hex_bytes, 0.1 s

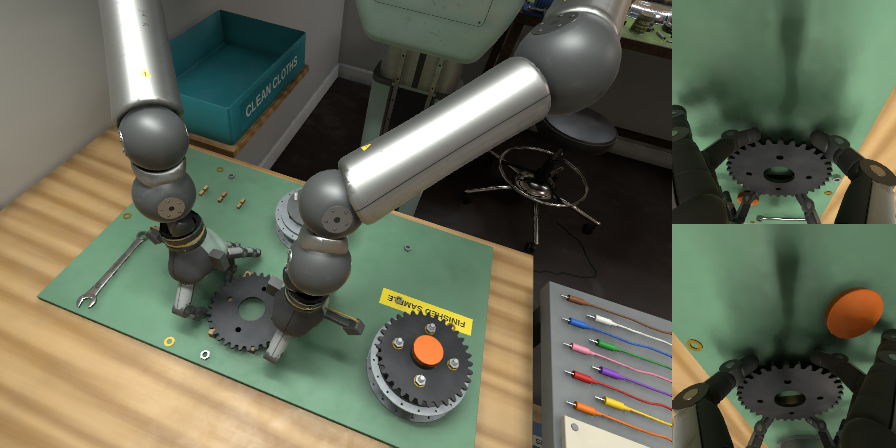R -150 603 334, 16 98 -8, 40 1 92, 56, tips 0 -37 137, 23 102 129, 0 36 138, -23 103 129. L -18 602 277, -15 98 9, -41 2 -91, 53, tips 0 38 137, 23 -102 129, 0 -33 136, -23 -102 129. Base. Camera 626, 8 76 65, 99 -10 0

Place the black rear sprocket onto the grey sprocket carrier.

8308037F4800800800FF58008767C08007E78188007677968007EB80F8308037F680080080092F800800800800800800800800800800800800800800800
